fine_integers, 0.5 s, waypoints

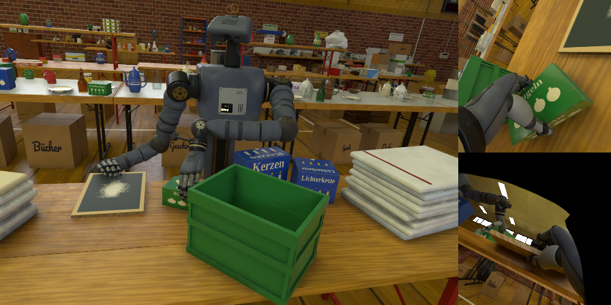R 219 -475 7, 86 47 -17, 15 8 98, 7, tips 15 36 126, 23 57 124, 3 58 128, -12 59 121, -28 61 109. L 444 -202 59, 9 15 -98, -85 52 1, 94, tips 19 15 122, 22 -94 125, 4 -94 125, -13 -93 122, -28 -104 102. Camera 1346 -298 571, -90 22 -37, 21 98 7
21874,-47480,744,10224,17260,14488,655,1537,3603,12560,2317,5711,12410,313,5805,12788,-1243,5903,12147,-2781,6072,10945,44410,-20199,5891,-14584,26097,1354,9387,1896,1492,12173,2151,-9426,12488,360,-9362,12467,-1311,-9272,12165,-2769,-10409,10235

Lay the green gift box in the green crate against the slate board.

24612,-47458,4411,11113,17778,14416,0,1684,6676,11262,2092,4344,11824,401,4762,12386,-1241,5952,12184,-2801,6063,10937,44426,-20187,8173,-14631,26056,1353,7864,1803,-631,12640,2151,-7992,12575,385,-7948,12367,-1207,-7873,12145,-2802,-10457,10208
